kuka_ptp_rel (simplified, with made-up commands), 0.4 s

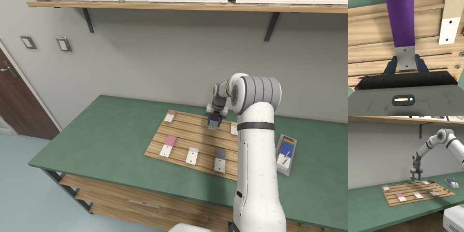R joints -5 44 80 0 55 13, 691 61 84, 0 0 -100, -13 -99 0, 49. Torso joints 507. Base. Camera 7 167 698, 75 15 -65, 19 -98 0

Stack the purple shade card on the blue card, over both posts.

PTP_REL {A1 8.21, A2 -7.23, A3 9.08, A4 -0.04, A5 -1.88, A6 -2.21}
GRIP(37.8)
